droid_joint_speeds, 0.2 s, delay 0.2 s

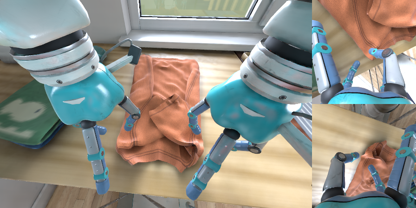R joints 63 37 -82 136 61 -87 55, 239 -100 52, 0 8 -100, 57 82 6, 34, tips 0 -24 123, 96 0 108, 0 24 123, -96 0 108. L joints 77 35 -92 130 -112 74 30, 256 80 54, -2 -7 -100, 12 -99 7, 34, tips 0 24 123, 96 0 108, 0 -24 123, -92 0 112. Torso joints 401. Base. Head 0 50. Camera 154 0 247, 64 0 -77, 0 -100 0

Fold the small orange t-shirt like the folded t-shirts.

[0.24, 0.45, 0.31, 0.00, 0.53, 0.12, -0.75, 0.73, 0.000, 0.000, 0.000, 0.000, 0.000, 0.000, 0.000, 0.000, 0.000, 0.000, 0.000, 0.000, 0.25, 0.28, 0.22, -0.12, 0.48, 0.05, -0.55, 0.73, 0.000, 0.000, 0.000, 0.000, 0.000, 0.000, 0.000, 0.000, 0.000, 0.000, 0.000, 0.000, 0.000, 0.000, 0.000, 0.00, 0.00, 0.00]
